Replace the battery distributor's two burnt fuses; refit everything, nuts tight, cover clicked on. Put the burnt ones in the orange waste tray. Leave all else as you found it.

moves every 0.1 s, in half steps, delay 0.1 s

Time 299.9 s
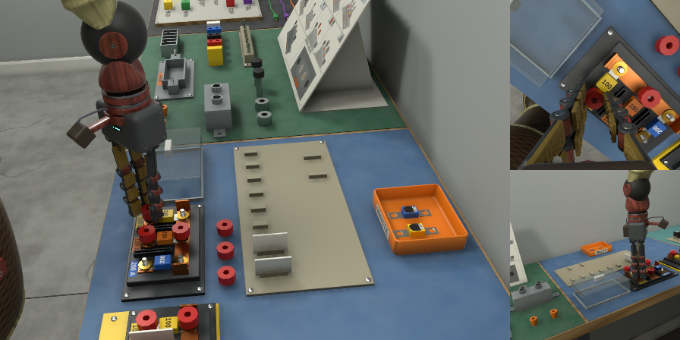C535 R453634421500600500569500428023e409470413

R500496500500616500500
R500496500500616500500
R500496500500616500500
R500496500500614500500
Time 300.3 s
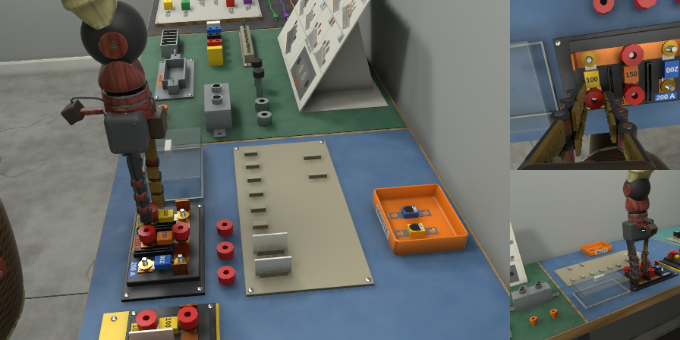C535 R453634421500600500489500401023e409470413

R500496498500600500500
R500496498500582500500
R500496498500560500500
R500496498500542498500
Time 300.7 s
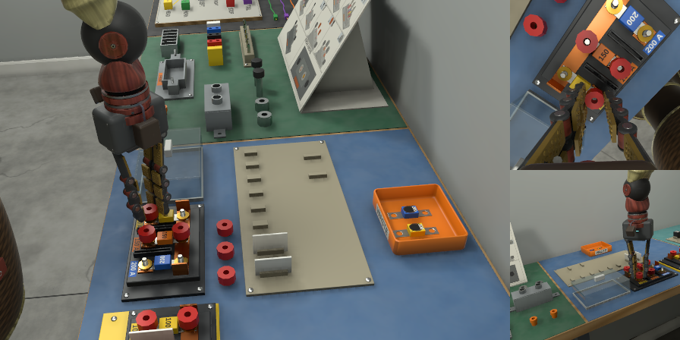C535 R453634421500600500425500434023e409470413

R500496498500526498500
hold
hold
R500496498500502500510
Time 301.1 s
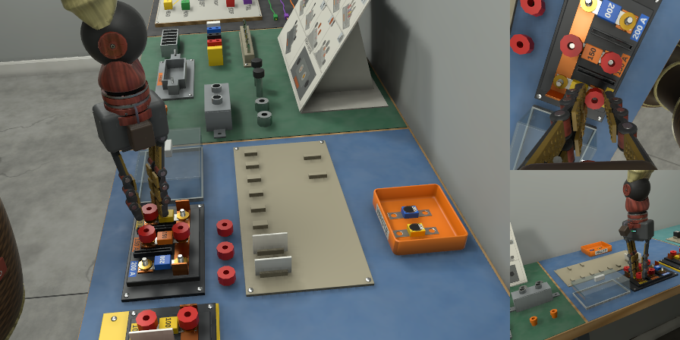C535 R453634422500600501413500450022e409470413

R500496498500500500508
hold
hold
hold
hold
